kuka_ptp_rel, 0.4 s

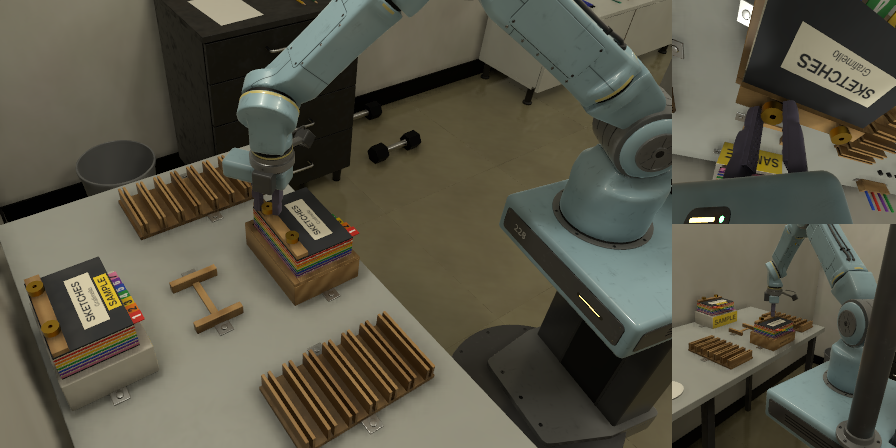R joints 21 46 1 92 -14 49 -81, 589 -194 876, 0 0 -100, -75 66 0, 21. Torso joints 518. Base. Camera 806 508 1507, -32 -67 -67, -92 39 5

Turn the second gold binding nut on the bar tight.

PTP_REL {A1 -5.92, A2 0.66, A3 -8.68, A4 -0.91, A5 9.07, A6 1.05, A7 26.77}
GRIP(11.5)
